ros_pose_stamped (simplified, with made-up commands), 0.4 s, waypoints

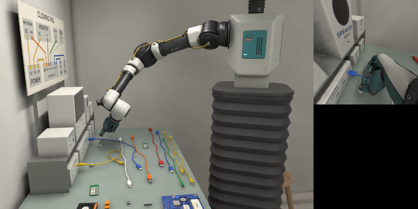R 104 -707 53, 19 -49 -85, -92 -39 2, 15, tips 17 26 106, 17 68 107, 7 44 74, -10 40 66, -21 39 59. Base. Camera 1161 -30 470, -92 -33 -21, -33 94 0
pose: {position: {x: 0.1039, y: -0.7073, z: 0.0533}, orientation: {x: 0.804, y: -0.528, z: 0.221, w: 0.161}}
gripper: {position: 0.0148}
thumb: {thumb_x: 0.0172, thumb_y: 0.0263, thumb_z: 0.1065}
index: {index_x: 0.0171, index_y: 0.0685, index_z: 0.1075}
middle: {middle_x: 0.0067, middle_y: 0.0439, middle_z: 0.0739}
ring: {ring_x: -0.0101, ring_y: 0.0404, ring_z: 0.0658}
little: {little_x: -0.0212, little_y: 0.0394, little_z: 0.0592}
base: {forward: 0.0000, left: 0.0000, turn_left: 0.000}

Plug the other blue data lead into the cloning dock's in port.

pose: {position: {x: 0.0960, y: -0.6919, z: 0.0599}, orientation: {x: 0.803, y: -0.533, z: 0.216, w: 0.153}}
gripper: {position: 0.0149}
thumb: {thumb_x: 0.0168, thumb_y: 0.0257, thumb_z: 0.1068}
index: {index_x: 0.0170, index_y: 0.0689, index_z: 0.1073}
middle: {middle_x: 0.0067, middle_y: 0.0439, middle_z: 0.0740}
ring: {ring_x: -0.0101, ring_y: 0.0404, ring_z: 0.0660}
little: {little_x: -0.0209, little_y: 0.0395, little_z: 0.0590}
base: {forward: 0.0002, left: -0.0002, turn_left: 0.001}
